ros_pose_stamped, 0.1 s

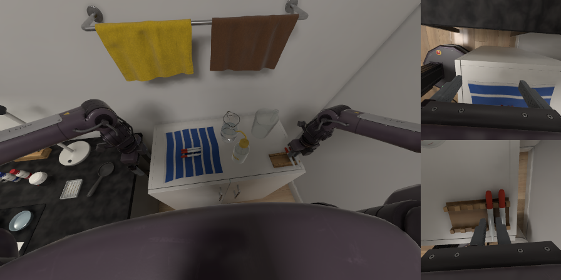R 398 -465 401, 0 0 -100, 3 -100 0, 18. L 417 259 473, 0 0 -100, 100 0 0, 110. Base. Camera 125 -9 1046, 54 -6 -84, -11 -99 0
right_pose: {position: {x: 0.3979, y: -0.4647, z: 0.4011}, orientation: {x: -1.000, y: -0.016, z: 0.001, w: 0.002}}
right_gripper: {position: 0.0179}
left_pose: {position: {x: 0.4171, y: 0.2591, z: 0.4726}, orientation: {x: -0.709, y: -0.706, z: 0.002, w: 0.000}}
left_gripper: {position: 0.1100}
base: {forward: 0.0000, left: 0.0000, turn_left: 0.000}

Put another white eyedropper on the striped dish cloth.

right_pose: {position: {x: 0.3980, y: -0.4644, z: 0.4010}, orientation: {x: -1.000, y: -0.017, z: 0.000, w: 0.001}}
left_pose: {position: {x: 0.4171, y: 0.2592, z: 0.4727}, orientation: {x: -0.709, y: -0.706, z: 0.002, w: 0.000}}
base: {forward: -0.0001, left: 0.0000, turn_left: 0.000}
